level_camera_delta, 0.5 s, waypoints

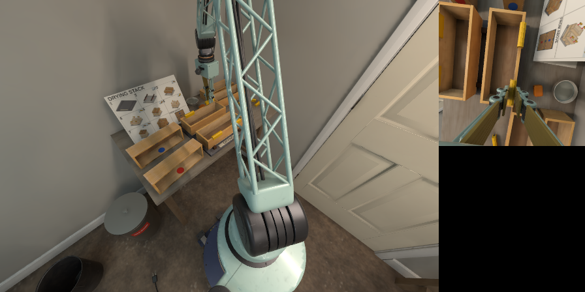R -67 545 884, 2 100 0, -68 1 73, 17. Base. Camera 690, 0 76 65, 100 0 0

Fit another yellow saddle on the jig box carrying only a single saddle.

R488508500500500502494 B500500500
